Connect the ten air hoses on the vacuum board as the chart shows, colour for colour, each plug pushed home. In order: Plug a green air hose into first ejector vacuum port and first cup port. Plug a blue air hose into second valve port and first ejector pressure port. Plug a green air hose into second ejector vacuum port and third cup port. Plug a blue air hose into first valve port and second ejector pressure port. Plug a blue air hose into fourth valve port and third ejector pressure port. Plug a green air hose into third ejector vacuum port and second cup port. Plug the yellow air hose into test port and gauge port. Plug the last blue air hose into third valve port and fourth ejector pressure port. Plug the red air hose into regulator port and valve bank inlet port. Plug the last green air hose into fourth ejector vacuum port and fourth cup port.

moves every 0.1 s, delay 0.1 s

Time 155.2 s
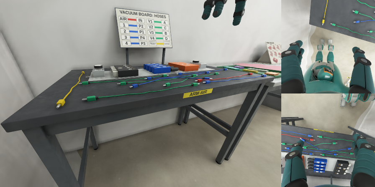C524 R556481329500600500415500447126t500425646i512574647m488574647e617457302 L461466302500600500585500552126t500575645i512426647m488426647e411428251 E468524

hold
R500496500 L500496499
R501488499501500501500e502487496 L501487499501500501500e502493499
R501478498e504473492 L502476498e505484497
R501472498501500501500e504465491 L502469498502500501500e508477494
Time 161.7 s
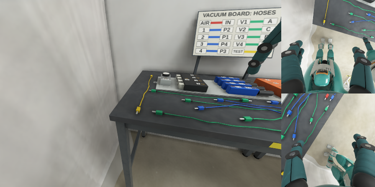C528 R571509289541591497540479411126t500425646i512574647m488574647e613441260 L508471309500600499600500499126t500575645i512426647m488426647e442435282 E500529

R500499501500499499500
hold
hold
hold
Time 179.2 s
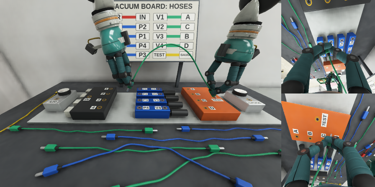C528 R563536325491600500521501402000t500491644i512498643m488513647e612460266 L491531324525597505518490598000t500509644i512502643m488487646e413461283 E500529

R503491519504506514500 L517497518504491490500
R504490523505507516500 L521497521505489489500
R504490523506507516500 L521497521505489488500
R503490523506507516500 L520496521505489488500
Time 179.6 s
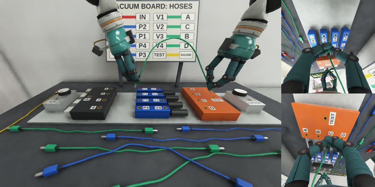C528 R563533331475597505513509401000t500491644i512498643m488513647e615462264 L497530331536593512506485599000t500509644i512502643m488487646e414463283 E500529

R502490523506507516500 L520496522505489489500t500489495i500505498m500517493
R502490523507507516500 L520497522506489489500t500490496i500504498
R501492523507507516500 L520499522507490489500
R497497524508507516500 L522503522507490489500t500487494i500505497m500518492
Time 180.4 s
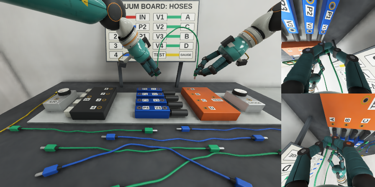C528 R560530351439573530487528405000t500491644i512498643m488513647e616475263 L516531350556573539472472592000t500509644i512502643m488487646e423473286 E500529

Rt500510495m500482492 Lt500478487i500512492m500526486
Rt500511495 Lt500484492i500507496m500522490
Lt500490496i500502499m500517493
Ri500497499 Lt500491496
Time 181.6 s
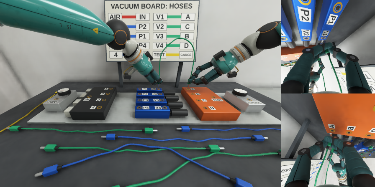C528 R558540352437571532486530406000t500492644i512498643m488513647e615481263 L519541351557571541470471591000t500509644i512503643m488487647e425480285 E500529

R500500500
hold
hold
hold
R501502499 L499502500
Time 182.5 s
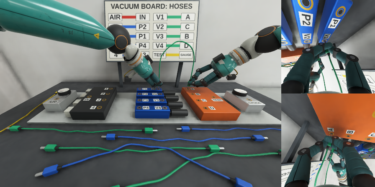C528 R558542352437571532486530406000t500492644i512498643m488513647e615483263 L519543351557571541470471591000t500509644i512503643m488487647e426482285 E500529

R500506500 L500506500
R500505500
Rt500512494i500496497m500480491 Lt500487494i500505498m500518492
Rt500515492i500493496m500478490 Lt500484492i500507496m500521490
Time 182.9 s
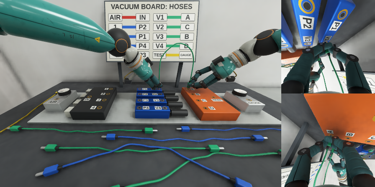C528 R558543352437571532485530406000t500492644i512498643m488513647e614484263 L519544351558570542470471591000t500509644i512503643m488487647e426483285 E500529

Rt500519490i500491495m500476488 Lt500481490i500510495m500523489
Rt500521488i500489494m500473486 Lt500478487i500512493m500525487
R500503500t500525485i500486492m500470484 L500503500t500474484i500514491m500529485
R500507500t500526484i500486491m500468483 L500508500t500473483i500515490m500530483
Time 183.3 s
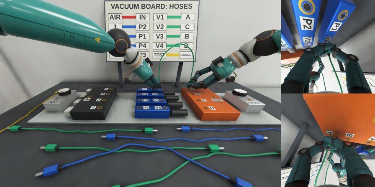C528 R558544352437571532486530406000t500492644i512496642m488513647e614484263 L519545351558570542470471591000t500508644i512505642m488487646e426483285 E500529

R500512500 L500512501
R500516500 L499516501e504505500
R500518500499500500500 L499517500
hold
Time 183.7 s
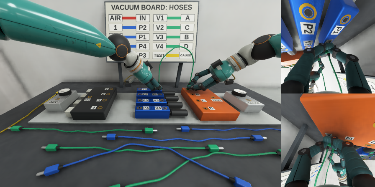C528 R558546353436570533485530406000t500493643i512495641m488513647e613486264 L519548351558569542470470591000t500508643i512505642m488488646e427484285 E500529

Rt500527482m500471485
L499512501t500472482m500527487
hold
R500509500 L499509501
R500503500 L499503501
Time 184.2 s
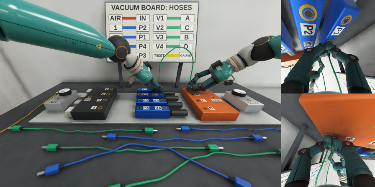C528 R558546353436569533485530406000t500493643i512495641m488513647e613486264 L519547352559569542470470591000t500507643i512506642m488487646e427484286 E500529

R500499500 L499499501
R500498500 L500498501
R500498500
hold
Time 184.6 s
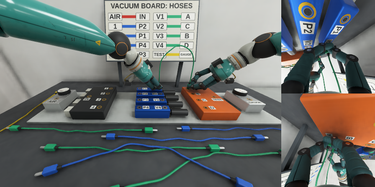C528 R558545352436570532485529405000t500493643i512495641m488513647e614485263 L519546351558571541470471591000t500507643i512505642m488486647e427483285 E500529

Rt500523486i500491494m500473487 L499499500t500475484i500512492
Rt500521488i500492495m500474488 Lt500480489i500508495m500524489
Rt500524486i500489494m500472486 Lt500486493i500504498m500520492
Rt500514493i500494497m500483494 Lt500492496i500502499m500511496
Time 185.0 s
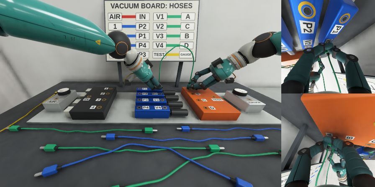C528 R558545352437571532486529406000t500493643i512496642m488514648e614485263 L519546351557571541470471591000t500507643i512505642m488486647e426483285 E500529

R500501499t500501499i500499499m500498499 L500501500t500499499i500501499m500501499
Rt500499500i500501500m500501500 Lt500501499i500500499m500499499
Rt500498499i500502499m500502499 Lt500502499i500499499m500498499
Rt500497499i500503499m500502499 Lt500503500i500497500m500498500
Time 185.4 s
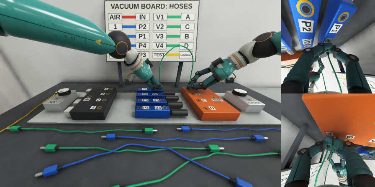C528 R558545352437570532485530406000t500491644i512498642m488517648e614485263 L519546351557570542470470591000t500509643i512503642m488483647e427483285 E500529

Rt500493501i500512502m500505499 L499504499t500507501i500489502m500495500
R503499497t500492502i500517504m500505499 L497500497t500508502i500482504m500494500
R510491494t500493502i500516504m500502499 L491491492t500507501i500483503m500498499
R517482490t500495501i500511503m500499499 L485482487t500505501i500487503m500502499
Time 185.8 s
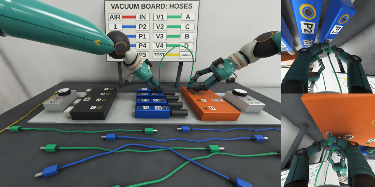C528 R560543351437570532485530406016t500483645i512512645m488521647e616483262 L517545350557571542470471591016t500517645i512488645m488478647e424482285 E500529

R520478487 L482477484
R518478482499500498500i500503501m500499500 L480477480498501502500
R511481473497499494500 L476478473496503505500
R500486463494498490500i500501500 L474482467493505508500e476471493
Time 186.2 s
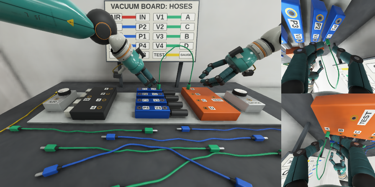C528 R567534343440573531486529405021t500480645i512518646m488519647e623475254 L508534341555573539472472592021t500519645i512482647m488481647e412473282 E500529

R488495457492498487500 L476489464491506512500
R481502454491498485500e504471494 L478495463490506514500
R478505453491498485500e500475498 L479498463489507515500
R477505453491498485500 L478499464489507516500
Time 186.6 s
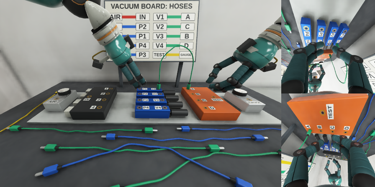C528 R561533323456587520494520402021t500480645i512519646m488519647e626462251 L497531325543587524485480597021t500520645i512481647m488481647e406463280 E500529

R477505453491498484500 L479499464490507516500
R477505453491498484500 L479501463490507517500
R477505453491498484500 L479504463490507517500
R477505453491498484500 L479508464491507517500
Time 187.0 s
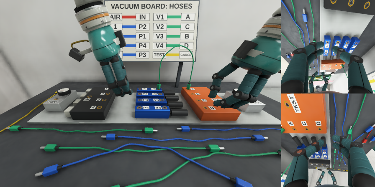C528 R552536303478597508499509400021t500480645i512519646m488519647e622458255 L487531309522597509499491600021t500520645i512481647m488481647e406456279 E500529

R477505453491499483500e476494526 L480512464491506517500
R477505453491499483500e470496530 L480513463491506517500
R477505453491498484500e464499532 L480513463492506517500
R478506453491498484500e459503534 L480515463493507517500
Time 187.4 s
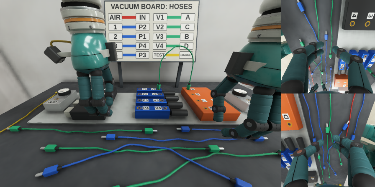C528 R543538285499600498502498400021t500480645i512519646m488519647e614456264 L479536295501600498508502600021t500520645i512481647m488481647e408454280 E500529

R478506454492499483500e452504534 L480514464494506517500
R482505462494499486500 L484511471495505514500
R491502480 L492504486
R498501495498500499500
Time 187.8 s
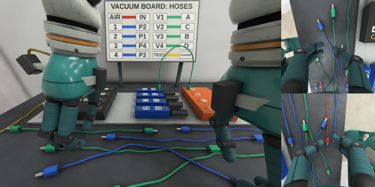C528 R536540268520597489502488401021t500480645i512519646m488519647e596458277 L471541282479597491514512598021t500520645i512481647m488481647e414454282 E500529

L501500500
hold
hold
hold
R499500500
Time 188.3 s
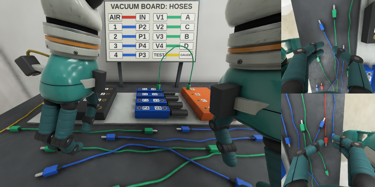C528 R535540268520597488502487401021t500480645i512519646m488519647e595458278 L471541282479597491514513598021t500520645i512481647m488481647e414455282 E500529

hold
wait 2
L493503497497500508500
L486506495494501515500
L484508494494501517500
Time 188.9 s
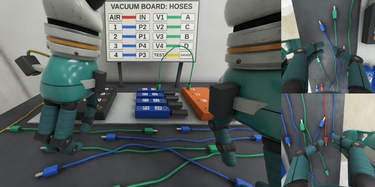C528 R535540268520597488502487401021t500480645i512519646m488519647e594458278 L470541281475596489514515598021t500520645i512481647m488481647e416455283 E500529

L484508494494501517500
L483508494494501518500
L483508494494501518500
L484510494494501518500
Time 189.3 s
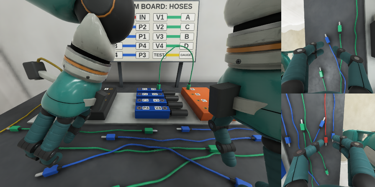C528 R535540268520597488502487401021t500480645i512519646m488519647e594458278 L462544278451585481510527596021t500520645i512481647m488481647e425458285 E500529

L485512494495501516500e523513505
L490508496497501510500
hold
L500500500
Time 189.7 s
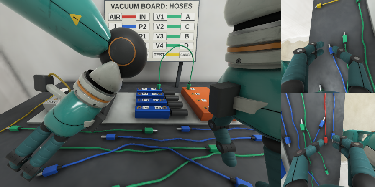C528 R535540267520597488502487401021t500480645i512519646m488519647e594458278 L455548276433571477505535593021t500520645i512481647m488481647e433463287 E500529

hold
hold
hold
L500511500
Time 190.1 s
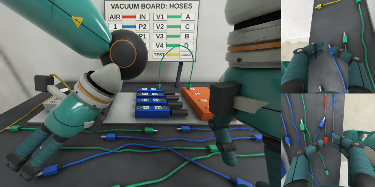C528 R535540268520597488502487401021t500480645i512519646m488519647e594458278 L455548276433571477505535594021t500520645i512481647m488481647e433463287 E500529

L501521500500501500500
L501523500
L500518501t500497500i500504500m500504500
L500511500t500496500i500505500m500505500
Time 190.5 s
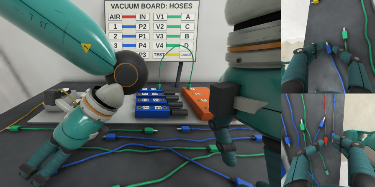C528 R535540268520597488502487401021t500480645i512519646m488519647e594458278 L455556276433571477505535593021t500519645i512481647m488481647e435468288 E500529

L500505500t500496500i500505500m500505500
L500504499t500497501i500505500m500505500
Lt500498501i500505500m500505500
L500503499t500503501i500505500m500505500
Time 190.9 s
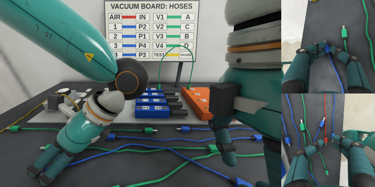C528 R535540268520597488502487401021t500480645i512519646m488519647e594458278 L456557276433571478505535594007t500512644i512488647m488486647e436470288 E500529

Li500505500m500500499
L499503498i500505500m500500499
Lt500502501i500501499m500503499
L500503499t500490497i500509496m500513496
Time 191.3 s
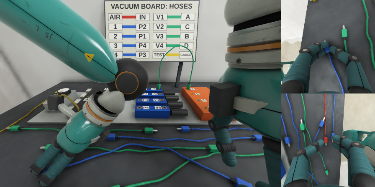C528 R535540268520597488502487401021t500480645i512519646m488519647e594458278 L455557276433571478505535594006t500512644i512492647m488487647e435470288 E500529

Lt500478489i500518490m500521491
Lt500472483i500524487m500527486
Li500520489m500527486
Li500514492m500529485
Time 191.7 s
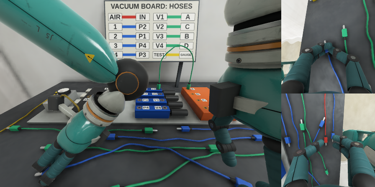C528 R535540268520597488502487401021t500480645i512519646m488519647e594458278 L456558276433571477506535593000t500508642i512504641m488487647e436470288 E500529

R501500501499501498500 L500500499t500476485
R504502502497501494500 L501493499502500496500
R506504504496501491500 L501486499503500492500m500530484
R508504504494501488500 L502485500504500487500t500479488i500510494m500528486
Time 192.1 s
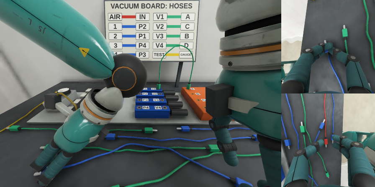C528 R537540268525596485500484401021t500480645i512519646m488519647e593459279 L456556276436573479507534594000t500507642i512504641m488487647e434469288 E500529

R510505505493501487500 L503488499505500484500t500485492i500506497m500523489
R510505505493502487500 L504490499505500483500t500490496i500502499m500519492
R511505505493502487500 L504491499505500483500t500493497i500501500m500517493
R511506505493501487500 L503492499505500483500t500492497
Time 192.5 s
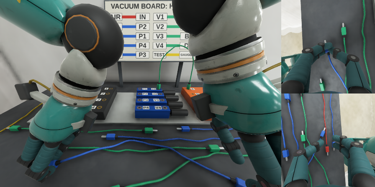C528 R541542270542587475493475403021t500480645i512519646m488519647e586461282 L458551276455588484514525596000t500509643i512502642m488487647e422461285 E500529

R510508505493501486500 L503491499505500483500t500491496i500501499
R510513505492502486500 L503491499505500483500
R510514504493502488500 L503492499505500485500
R506509503496501493500 L502495499503500491500
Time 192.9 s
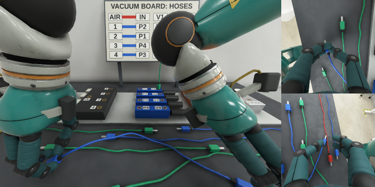C528 R547546272558572463484465408021t500480645i512519646m488519647e578468285 L460547275480598492519512598000t500509643i512501642m488488647e405456278 E500529

hold
hold
hold
hold
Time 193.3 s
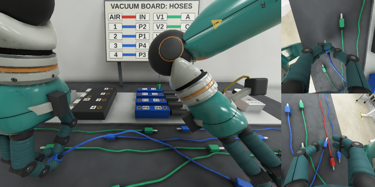C528 R547547272560571462483465408021t500480645i512519646m488519647e577469285 L460547275483598493519510598000t500509643i512501642m488488647e403456278 E500529

R500505500496497503500
R500510500492494505500
R500514500490493505500
R500515501491493505500
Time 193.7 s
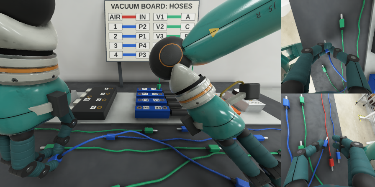C528 R547550272559570460490457410021t500480645i512519646m488519647e577471285 L460547275483598493519510598000t500509643i512501642m488488647e403456278 E500529

R500515500494495504500
R500513500497498502500t500503500i500496500m500496500
R500509500t500504500m500495500
R500505500t500504500i500496500m500495500
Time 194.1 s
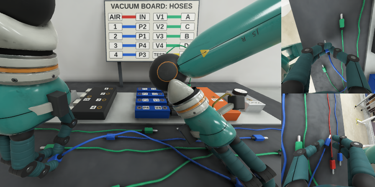C528 R547556273558569457497450414015t500484645i512516646m488517647e576476285 L460547275483598493519510598000t500509643i512501642m488488647e403456278 E500529

R500504499t500503501i500496500m500495500
R500503499t500502501i500496500m500495500
R500503499t500497501i500496500m500498500
Ri500495500m500500499
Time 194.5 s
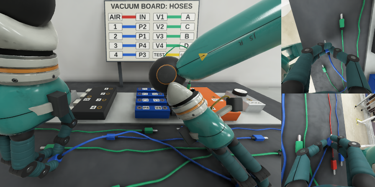C528 R547556273558569458497450414007t500489644i512512646m488514647e576477285 L460547275483598493519510598000t500509643i512501642m488488647e403456278 E500529

R501502499500500500500i500495500
Ri500495500
R500502499i500495500
Rt500508497i500492496m500490496
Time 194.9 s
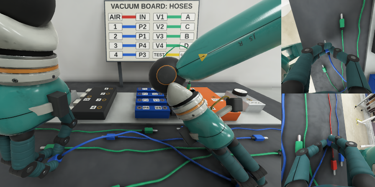C528 R547556273558569458497450414004t500489643i512506647m488515646e576477285 L460547275483598493519510598000t500509643i512501642m488488647e403456278 E500529

Rt500519490i500484491m500481492 Li500503499m500518492
Rt500528483i500479486m500474487
Rt500525485i500482489
R500497500501500501500m500473487
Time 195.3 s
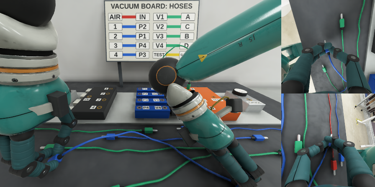C528 R547557272558569457497450414000t500494642i512498642m488514646e576477285 L460547275483598493519510598000t500509643i512502643m488488647e403456278 E500529

R499489500503501505500i500486492m500472486
R498481500505502509500t500522487i500487493m500473487 L500500501
R496479501506504513500t500517491i500491495m500477490 L499499503500499499500
R496482502507505516500t500511495i500495498m500482493 L496498507501499497500
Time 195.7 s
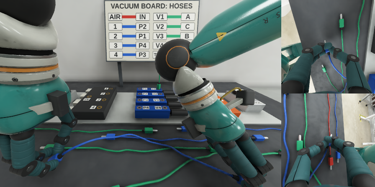C528 R546550272548578461500455411000t500494642i512498642m488514646e583471283 L460546276484598493519510598000t500509643i512502643m488488647e402456277 E500529

R497485504508506516500t500507497i500498499m500485494 L492496515502498493500
R497487506509507515500t500508497i500495498m500494498 L488494522503497490500
R497488509510508515500t500512494i500491496m500493498e530484485 L485493528504495487500e468495476
R496489513510508514500t500498504i500504503m500502504 L483493530505495486500e468495473
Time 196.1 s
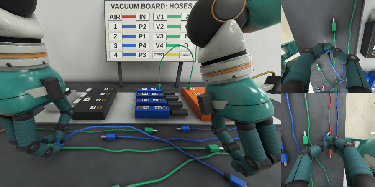C528 R544546275528591468501466406000t500496642i512500644m488503643e594465279 L457545283495600496516505599000t500509643i512502643m488488647e395455273 E500529

R494490517510509514500t500498503 L482492529505495485500
R493492515508507511500t500499502m500501502 L486493521505496488500
R496496508504503506500t500509496i500493497m500492497 L493497510503498494500
Rt500510495i500492497m500491496
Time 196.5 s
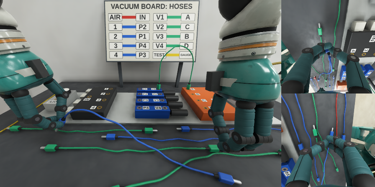C528 R541542281508597479496479402000t500495645i512503646m488504646e605461272 L451542294514599503510496599000t500509643i512502643m488488647e382454261 E500529

R501500500500500500500t500503498i500497499m500497498
Rt500499500i500500501m500500499 L500500500
Rt500501500i500499500
Rt500501500m500499500
Ri500500499
hold
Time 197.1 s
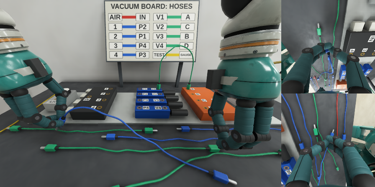C528 R541542281508597479496479402000t500495645i512503646m488504646e605461272 L451542294514599503510496599000t500509643i512502643m488488647e382454261 E500529

Rt500501499
hold
R499500500500500499500
R498502498498499493500t500496500i500504500m500503500
R497503496495498487500t500489501i500512501m500511500
R496504495494498484500t500485501i500516501m500515500
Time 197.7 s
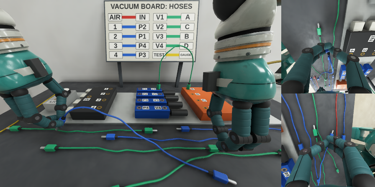C528 R541542280517595475495476403000t500491645i512507646m488507646e599461276 L451542294514599503510496599000t500509643i512502643m488488647e382454261 E500529

R496504495495498484500t500489501
R497504495495498484500
R497504495495498484500
R497505495495498484500
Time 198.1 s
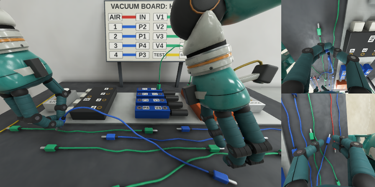C528 R540544278540586469491470405021t500480646i512519647m488519646e584463283 L451542294514599503510496599000t500509643i512502643m488488647e382454261 E500529

R496506495494499484500
R496508495494499484500
R497509496495499486500
R499506497498499492500
